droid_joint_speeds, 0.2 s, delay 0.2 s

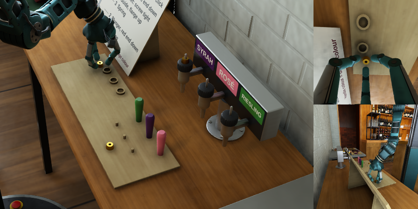R joints -86 18 72 -38 -77 -106, 178 416 29, 0 0 -100, -96 -27 0, 31, tips 0 -24 152, 21 12 153, -21 12 152. Torso joints 777. Base. Camera 709 -799 1010, -20 72 -66, 95 30 4

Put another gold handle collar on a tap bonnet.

[0.00, 0.01, -0.01, 0.00, 0.00, 0.00, 0.81, 0.000, 0.013, 0.002, -0.016, -0.006, -0.001, 0.009, -0.005, -0.001, 0.000, 0.000, 0.000, 0.00]
